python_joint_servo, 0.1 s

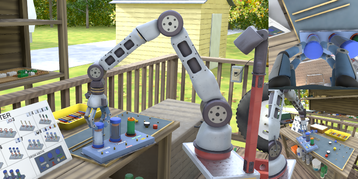R joints 17 24 106 0 50 129, 812 -151 150, 0 0 -100, -83 -56 0, 36, tips 19 -26 146, 18 27 146, -18 27 146, -18 -26 146. Torso joints 319. Base. Camera 914 1265 670, -18 -95 -24, -98 18 1
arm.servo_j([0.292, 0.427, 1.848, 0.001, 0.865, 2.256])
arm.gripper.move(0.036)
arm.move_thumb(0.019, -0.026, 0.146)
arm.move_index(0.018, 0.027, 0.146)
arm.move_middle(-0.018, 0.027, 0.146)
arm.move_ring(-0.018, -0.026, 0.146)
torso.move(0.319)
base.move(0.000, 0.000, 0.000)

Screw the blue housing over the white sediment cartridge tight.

arm.servo_j([0.292, 0.427, 1.848, 0.001, 0.864, 2.265])
arm.gripper.move(0.021)
arm.move_thumb(0.019, -0.012, 0.142)
arm.move_index(0.018, 0.007, 0.140)
arm.move_middle(-0.018, 0.007, 0.140)
arm.move_ring(-0.018, -0.007, 0.140)
